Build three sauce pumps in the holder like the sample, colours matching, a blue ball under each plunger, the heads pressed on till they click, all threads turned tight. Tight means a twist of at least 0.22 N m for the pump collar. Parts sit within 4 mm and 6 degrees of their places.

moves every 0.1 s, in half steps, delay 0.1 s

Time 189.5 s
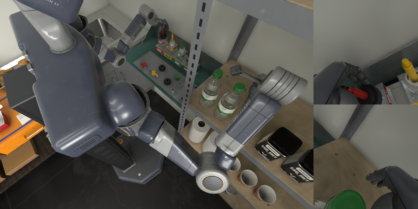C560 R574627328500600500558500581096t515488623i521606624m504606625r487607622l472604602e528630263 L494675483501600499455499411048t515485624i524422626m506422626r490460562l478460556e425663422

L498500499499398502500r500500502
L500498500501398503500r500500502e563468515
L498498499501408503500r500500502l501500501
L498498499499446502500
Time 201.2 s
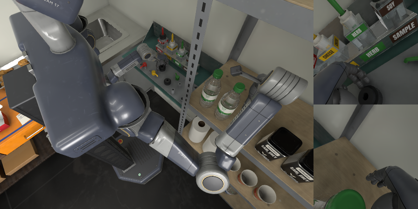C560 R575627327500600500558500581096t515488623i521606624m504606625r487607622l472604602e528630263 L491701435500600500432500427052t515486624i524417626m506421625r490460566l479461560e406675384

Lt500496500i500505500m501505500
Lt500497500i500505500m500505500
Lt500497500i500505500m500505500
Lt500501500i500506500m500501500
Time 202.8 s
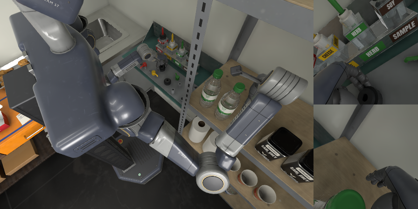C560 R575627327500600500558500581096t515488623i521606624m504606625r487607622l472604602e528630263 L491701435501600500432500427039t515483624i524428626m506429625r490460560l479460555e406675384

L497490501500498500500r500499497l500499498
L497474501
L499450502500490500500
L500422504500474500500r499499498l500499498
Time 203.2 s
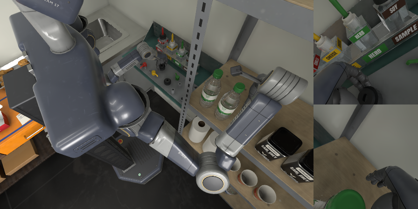C560 R575627327500600500558500581096t515488623i521606624m504606625r487607622l472604602e528630263 L491695435500600500435500424039t515483624i524428626m506429625r490459558l479459553e407675388

L505404513500460500500e551488591
L514400528500452500500t501487498
L522404543500448500500t501485497i499507498m500506498r500498499
L531408553500448500500t501484497i499508498m500507498
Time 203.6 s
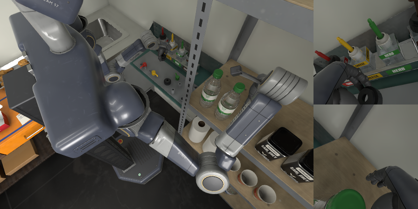C560 R575627327500600500558500581096t515488623i521606624m504606625r487607622l472604602e528630263 L494674441501600500464501407039t515483624i524428626m506429625r490458556l478459551e422670408

L532420556500452500500
L528436550500460500500
L523448546500466500500t500489499i499506499m500505499e575460510
L522452547500466500500e583468476
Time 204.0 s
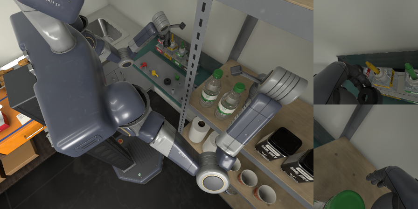C560 R575627328500600500558500581096t515488623i521606624m504606625r487607622l472604602e528630263 L501659452501600500496500400039t515482624i524428626m506429625r490457556l478459551e441659419

L528452554500464500500t500488498m500505498e589454479
L534456561500464500500t501486498i499507499m500506498e578442498
L527482552502474501500t501485497i499508498
L516508533502488501500t501484497m500507498
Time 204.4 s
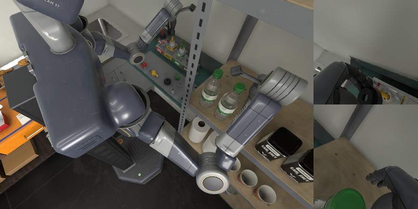C560 R575627327500600500558500581096t515488623i521606624m504606625r487607622l472604602e528630263 L508651464500600500521500402039t515482624i524428626m506429625r490457556l478459551e456649417

L503510517
Lt501489498i500506499m500505498
L496500500
L498500499501500498500
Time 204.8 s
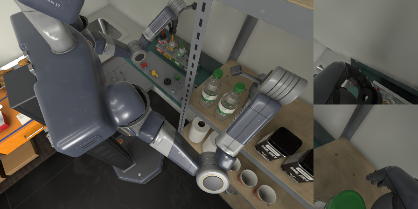C560 R574627327500600500558500581096t515488623i521606624m504606625r487607622l472604602e528630263 L509653466500600500522500402039t515483624i524428625m506429625r490457556l478459551e456649417

Li499506499
L497500501
L496504500
L496508500497500501500
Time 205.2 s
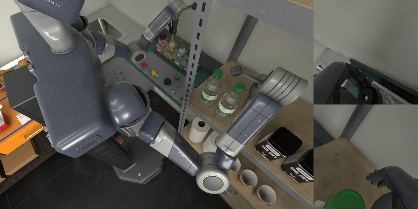C560 R575627327500600500558500581096t515488623i521606624m504606625r487607622l472604602e528630263 L510653466500600500522500402039t515483624i524428625m506429625r490457556l478459551e456649417

L497510501
L497510501
L496512500
L497510501
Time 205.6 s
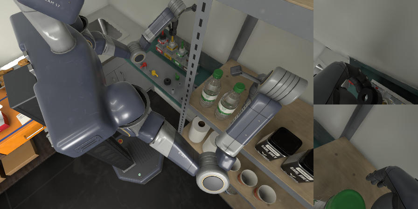C560 R575627327500600500558500581096t515488623i521606624m504606625r487607622l472604602e528630263 L509656466500600499522499402039t515483624i524428625m506429625r490457556l478459551e456650416

L497510501
L496510500
L496510500
L497510501
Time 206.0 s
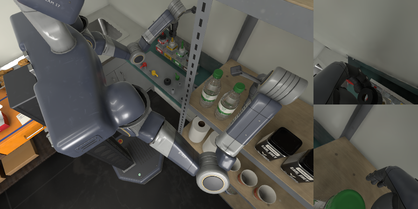C560 R575627327500600500558500581096t515488623i521606624m504606625r487607622l472604602e528630263 L509658466500600499522499402039t515483624i524428625m506429625r490457556l478459551e455651416

L497510501
L496510500
L496510500
L497510501
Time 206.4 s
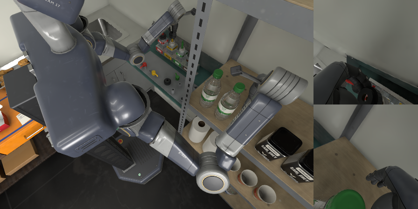C560 R575627327500600500558500581096t515488623i521606624m504606625r487607622l472604602e528630263 L509661466500600499522499402039t515483624i524428625m506429625r490457556l478459551e454652415

L498512499
L496512498
L496508500
L497506501
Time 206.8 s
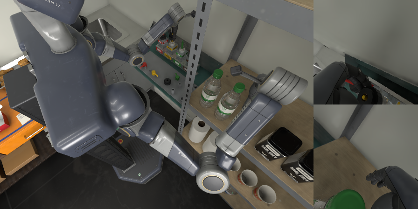C560 R575627327500600500558500581096t515488623i521606624m504606625r487607622l472604602e528630263 L509663466500600499522499402039t515483624i524428625m506429625r490457556l478459551e453653415

L497508501
L496508500
L496506500
L497506501
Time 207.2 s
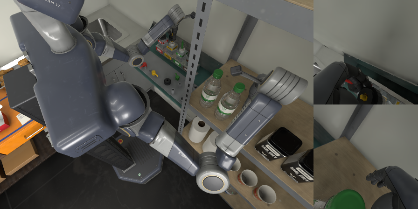C560 R575627327500600500558500581096t515488623i521606624m504606625r487607622l472604602e528630263 L509665466500600499522499402039t515483624i524428625m506429625r490457556l478459551e453654414

L497508501
L496508498
L496506498
L497506501
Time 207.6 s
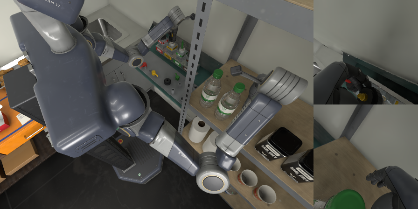C560 R575627327500600500558500581096t515488623i521606624m504606625r487607622l472604602e528630263 L509667466500600499522499402039t515483624i524428625m506429625r490457556l478459551e452655414

L497508501
L496508500
L496508500
L497508501
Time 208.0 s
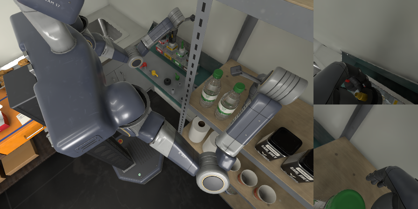C560 R575627327500600500558500581096t515488623i521606624m504606625r487607622l472604602e528630263 L509669466500600499522499402039t515483624i524428625m506429625r490457556l478459551e451655413

L497508501
L496508500
L496510500
L497508501500500500500
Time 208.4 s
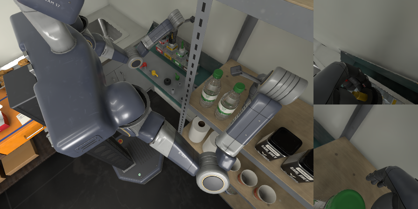C560 R575627327500600500558500581096t515488623i521606624m504606625r487607622l472604602e528630263 L509671466500600499522499402039t515483624i524428625m506429625r490457556l478459551e451656413

L498508499
L498508499
hold
hold
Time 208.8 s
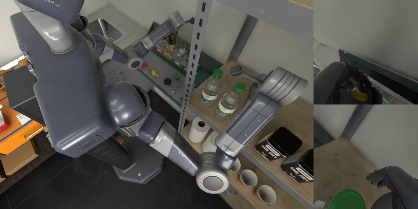C560 R574627327500600500558500581096t515488623i521606624m504606625r487607622l472604602e528630263 L509672466500600499522500402039t515482624i524428625m506429625r490457556l478459551e450656413

Li499507499m501505499
L497502501500512500500t501487498i499508499m501506499
L496502498498552499500t502482497i498510498m500508498
L496502498499594497500t502480496i498511497m500509497
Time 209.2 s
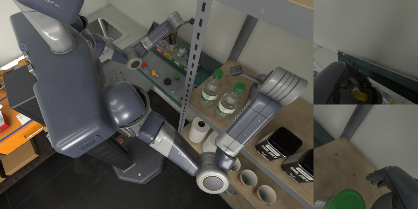C560 R575627327500600500558500581096t515488623i521606624m504606625r487607622l472604602e528630263 L509672466500600499506499400039t515482624i524428626m506428625r490457556l478459551e447659413

L496502498499612497500t502479496m500510497
L496502498501614498500
L496502498501616498500
L496502498500616500500
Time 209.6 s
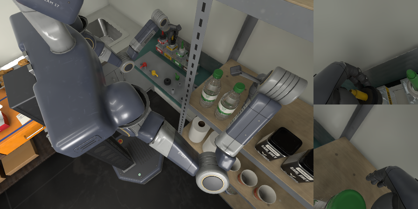C560 R574627327500600500558500581096t515488623i521606624m504606625r487607622l472604602e528630263 L509673466500600499429499430038t516482624i523428625m506429625r490457556l478459551e435664414

L497502501500616500500
L496502500499616497500
L496502500499614497500
L496502500498614499500
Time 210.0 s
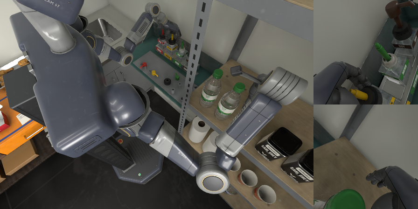C560 R575627327500600500558500581096t515488623i521606624m504606625r487607622l472604602e528630263 L510673466499600500400499508038t516482624i523428625m506429625r490457556l478459551e435658425

L495500502498616499500
L495500502498606499500t500479496
L496500500499562497500
L496500500
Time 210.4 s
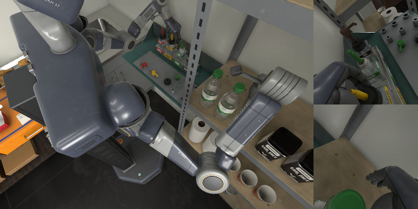C560 R575627328500600500558500581096t515488623i521606624m504606625r487607622l472604602e528630263 L510673466499600500429500570038t516482624i523428625m506429625r490457556l478459551e442643437

L494500499500504500500
hold
L497500501
L497500501
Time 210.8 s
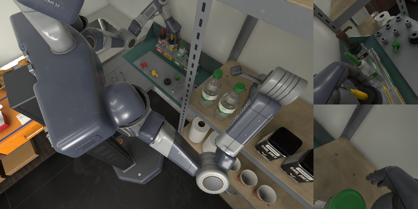C560 R574627327500600500558500581096t515488623i521606624m504606625r487607622l472604602e528630263 L509673466499600499430500571038t516482624i523428625m506429625r490457556l478459551e442643437

L497500501500498500500t500489498i499506499m500505499
L497500501500496500500t500499500i499500500m500501500
L497500501500472500500t500501500i500498500m500498500
L496502500502434501500t500503500i500497500m500497500
